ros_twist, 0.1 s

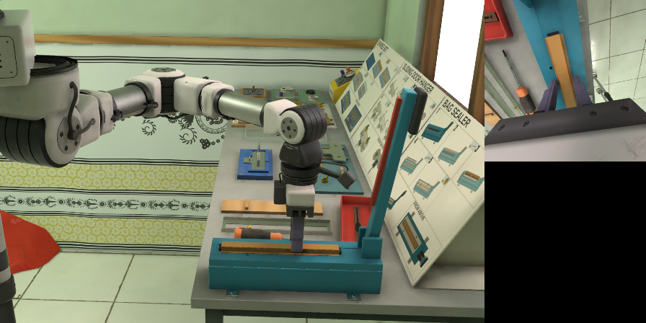R 667 -30 905, -1 0 -100, -30 -95 1, 31. Base. Camera 311 -921 1423, 25 90 -36, 96 -27 1

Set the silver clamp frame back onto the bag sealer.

twist: {linear: {x: 0.018, y: 0.069, z: 0.039}, angular: {x: 0.00, y: 0.00, z: 0.00}}
gripper: {position: 0.040}
cmd_vel: {linear: {x: 0.000, y: 0.000}, angular: {z: 0.00}}
